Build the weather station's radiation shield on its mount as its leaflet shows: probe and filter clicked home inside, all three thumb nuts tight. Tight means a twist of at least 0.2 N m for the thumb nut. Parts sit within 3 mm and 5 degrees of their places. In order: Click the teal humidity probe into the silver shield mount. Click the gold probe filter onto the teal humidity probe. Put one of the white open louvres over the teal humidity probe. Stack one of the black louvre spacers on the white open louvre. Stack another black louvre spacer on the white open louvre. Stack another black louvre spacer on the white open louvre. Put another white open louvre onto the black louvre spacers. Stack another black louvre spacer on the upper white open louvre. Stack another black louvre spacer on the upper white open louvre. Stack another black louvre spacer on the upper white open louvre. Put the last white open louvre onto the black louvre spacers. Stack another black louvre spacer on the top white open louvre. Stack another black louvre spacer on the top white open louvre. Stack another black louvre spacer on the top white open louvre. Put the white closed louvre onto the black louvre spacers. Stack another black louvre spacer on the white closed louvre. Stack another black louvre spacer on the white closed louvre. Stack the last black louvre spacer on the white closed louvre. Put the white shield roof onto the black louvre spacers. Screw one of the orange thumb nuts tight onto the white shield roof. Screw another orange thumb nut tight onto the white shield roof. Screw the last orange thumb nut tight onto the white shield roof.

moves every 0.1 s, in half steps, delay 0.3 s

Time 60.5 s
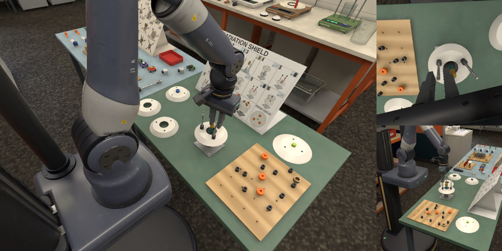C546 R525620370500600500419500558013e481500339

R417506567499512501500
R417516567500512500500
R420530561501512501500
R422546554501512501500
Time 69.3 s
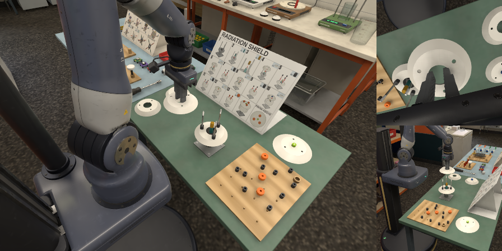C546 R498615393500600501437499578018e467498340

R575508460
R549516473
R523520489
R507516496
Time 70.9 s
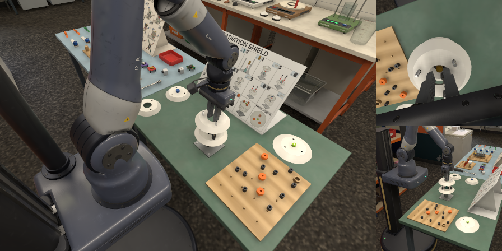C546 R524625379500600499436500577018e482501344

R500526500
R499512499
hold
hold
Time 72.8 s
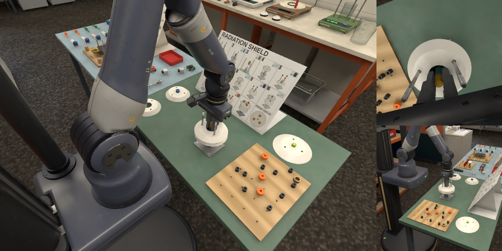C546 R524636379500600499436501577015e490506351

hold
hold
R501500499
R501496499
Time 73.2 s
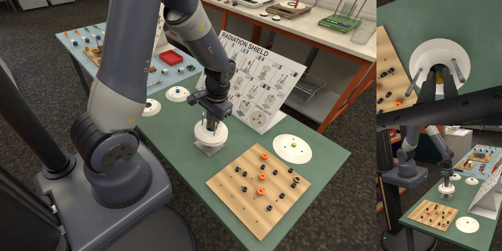C546 R524634379500600500436500577020e488505349

R501478499
R499456499
R499428499
R504408496
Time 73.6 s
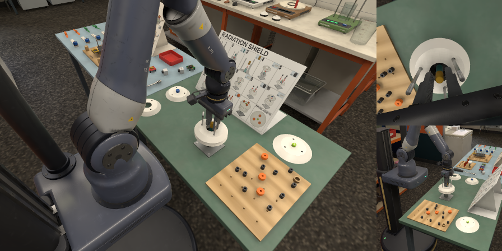C546 R524633379500600500436500577024e488505349

R532418481
R559446464
R581478452
R591502448
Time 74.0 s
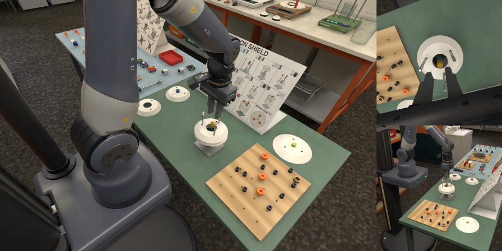C546 R525617378501600500436500577024e479500341

R590528446
R584548449
R575566454500500500500
R568578458
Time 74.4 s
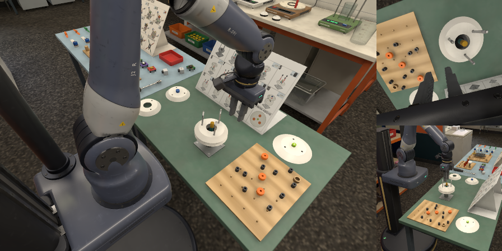C546 R543613368500600500436500577024e483500337

R562582461
R561584462
R553582466
R541574473
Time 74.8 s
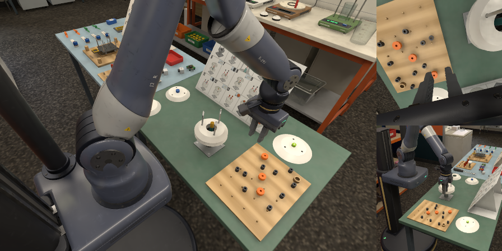C546 R559628358500600500436500577024e501508339

R523558484
R510538493
R501516499
hold
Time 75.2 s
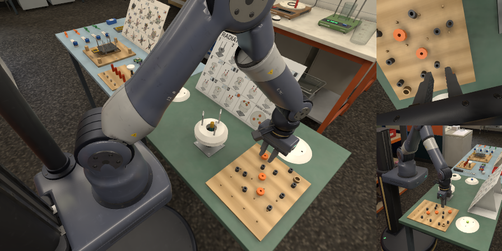C546 R569645351500600500437500577024e517520338

R497500500
hold
hold
hold
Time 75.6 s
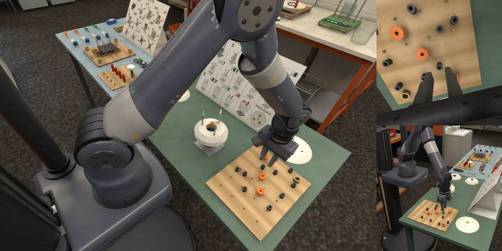C546 R570648351500600500436500577024e520523339

R497516497
R497532497
R499536499
R499528499
R497516500
hold
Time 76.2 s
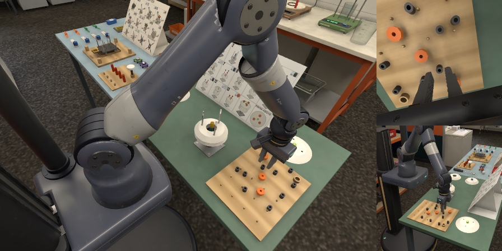C546 R570651351500600500436500577024e522525339

R499500499
R499500499500500500485
hold
hold
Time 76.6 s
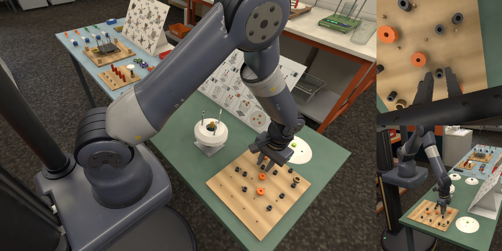C546 R570656351500600500436500577024e524528340

hold
hold
hold
R499482499
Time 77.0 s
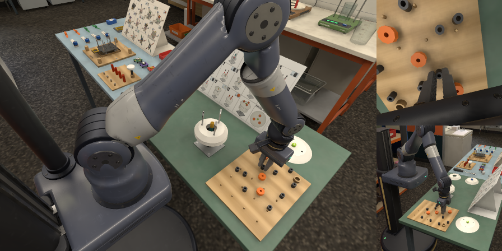C546 R570656351500600500436500577013e524528340

R497462500
R487436507
R475420515
R458412525
R444414533
R438418536
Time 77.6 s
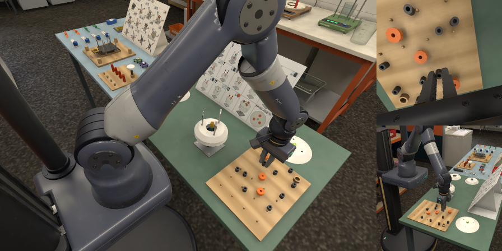C546 R569649351500600500436500577013e520523339

R438420536
R436420540
R438428545
R434440556
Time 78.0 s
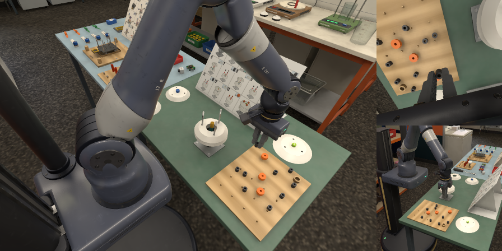C546 R558630358501600500436501577013e504510339

R433456566
R437474570
R443488567
R462498550
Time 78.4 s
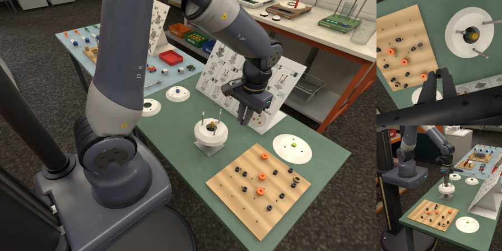C546 R544614369501600500436501577013e487502339

R476500530
R490500512
hold
R500500500
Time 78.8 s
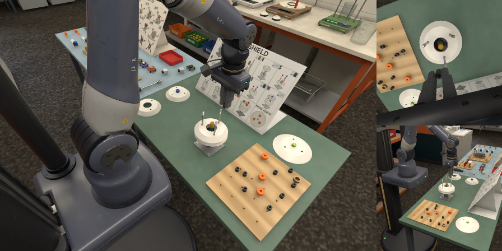C546 R532611383500600500436501577013e480500341

hold
hold
hold
R500514497
R500528497
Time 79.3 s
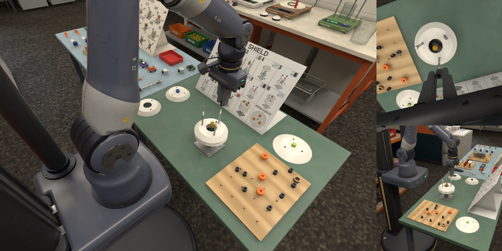C546 R531611385500600500436500577013e480500342

R501528499
R500522500
R499532499
R499544499
R499558499
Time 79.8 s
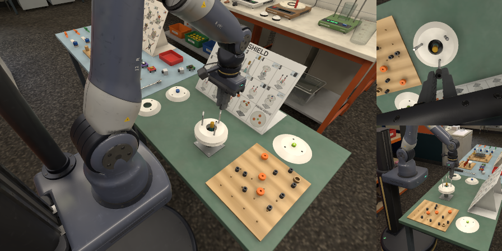C546 R531615384500600500436500577013e482501344

R499560499
R500548497
R500530497
R499514499
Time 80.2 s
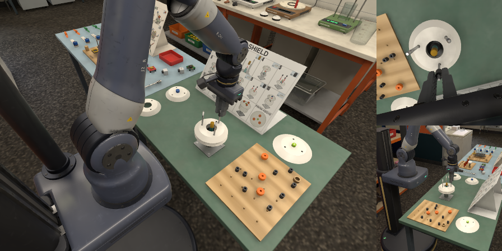C546 R531625385500600500436500577013e487504348

hold
hold
hold
R500500497500500500510
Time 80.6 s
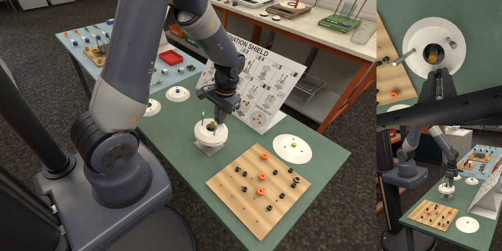C546 R531633385500600500436500577013e491507352

R500500497500500500507
hold
hold
hold
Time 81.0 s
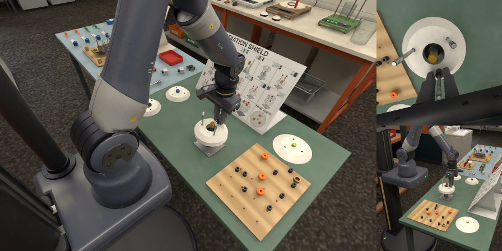C546 R531633384500600500436500577022e491507352

hold
R500482500
R500460500
R499432499
R500414494500500500504
R509422472500508500500
